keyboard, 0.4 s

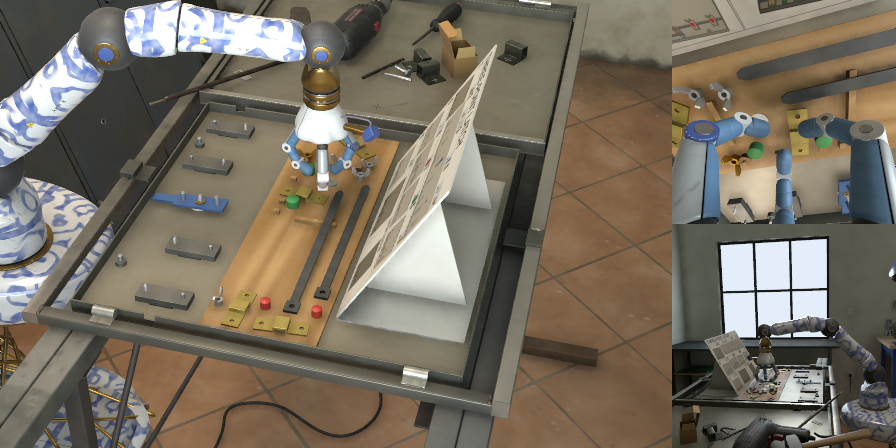R -11 1083 1549, 1 100 0, -84 1 -54, 34, tips 0 -25 133, 22 13 132, -22 13 133. Base. Camera 2024, 1 61 80, 100 -1 0

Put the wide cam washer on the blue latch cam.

> d8 w14 q38
